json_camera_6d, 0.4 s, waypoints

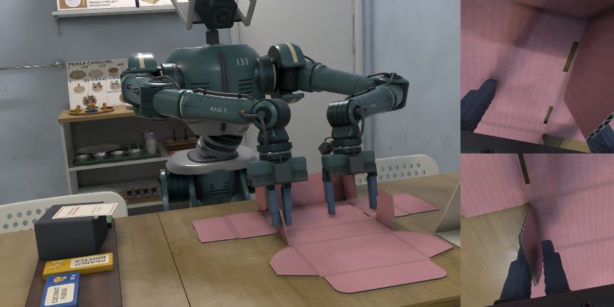R 101 131 1037, 10 99 5, 98 -11 19, 13. L 276 119 1184, 10 99 3, 98 -10 19, 90. Base. Camera 398, -6 -98 -21
{"right": {"position": [0.101, 0.131, 1.037], "rotation": [-0.198, -0.030, 0.980, 0.975, -0.108, 0.194], "gripper": 0.013}, "left": {"position": [0.276, 0.119, 1.184], "rotation": [-0.194, -0.011, 0.981, 0.976, -0.104, 0.192], "gripper": 0.090}, "base": [0.000, 0.000, 0.000]}

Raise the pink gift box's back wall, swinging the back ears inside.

{"right": {"position": [0.103, 0.134, 1.034], "rotation": [-0.199, -0.035, 0.979, 0.975, -0.106, 0.194], "gripper": 0.013}, "left": {"position": [0.277, 0.135, 1.187], "rotation": [-0.195, -0.018, 0.981, 0.976, -0.097, 0.192], "gripper": 0.090}, "base": [0.000, 0.000, 0.000]}
